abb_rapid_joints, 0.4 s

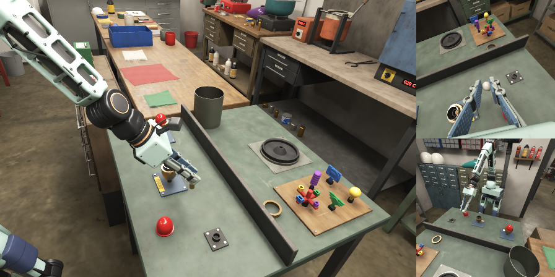R joints -15 25 -14 119 117 7 64, 626 36 147, 64 5 -76, 9 -100 1, 22. Torso joints 408. Base. Camera 528 -473 635, 21 79 -58, 98 -20 8
MoveAbsJ [-15.3,24.6,-14.4,118.8,116.9,6.8,64.2], vmax, fine, tool0;
g_MoveTo 22.2;
Set_torso [408.5];
Set_base [0.0,0.0,0.0];

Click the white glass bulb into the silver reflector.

MoveAbsJ [-27.6,20.4,-17.2,123.7,121.4,6.5,60.7], vmax, fine, tool0;
g_MoveTo 12.6;
Set_base [0.1,0.0,0.0];
